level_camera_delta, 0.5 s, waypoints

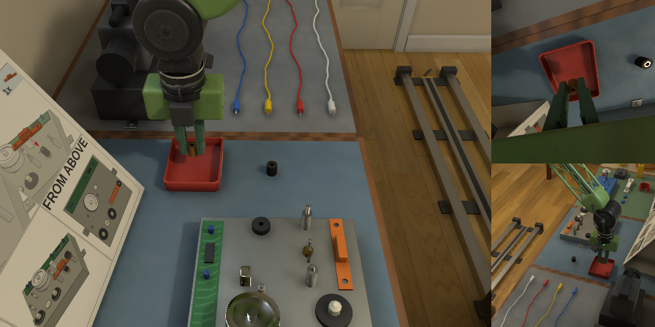R -93 500 522, 0 100 0, 100 0 -3, 17. Base. Camera 540, -1 71 70, 100 1 0

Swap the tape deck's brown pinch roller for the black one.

R500523500500500500483 B500500500
